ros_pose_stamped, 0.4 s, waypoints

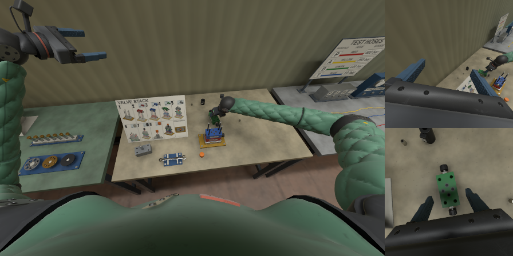R 756 -167 84, 40 13 -91, 30 -95 0, 78. L 636 373 598, 80 -52 -30, -60 -72 -34, 110. Base. Head 1 55. Camera 134 3 808, 57 1 -82, 2 -100 0
right_pose: {position: {x: 0.7565, y: -0.1674, z: 0.0838}, orientation: {x: -0.965, y: -0.150, z: -0.212, w: 0.032}}
right_gripper: {position: 0.0780}
left_pose: {position: {x: 0.6363, y: 0.3732, z: 0.5983}, orientation: {x: 0.717, y: -0.365, z: 0.590, w: 0.063}}
left_gripper: {position: 0.1100}
base: {forward: 0.0000, left: 0.0000, turn_left: 0.000}
head: {pan: 0.016, tilt: 0.962}

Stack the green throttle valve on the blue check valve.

right_pose: {position: {x: 0.7628, y: -0.1648, z: 0.0279}, orientation: {x: -0.965, y: -0.147, z: -0.213, w: 0.031}}
left_pose: {position: {x: 0.6362, y: 0.3733, z: 0.5982}, orientation: {x: 0.717, y: -0.366, z: 0.590, w: 0.063}}
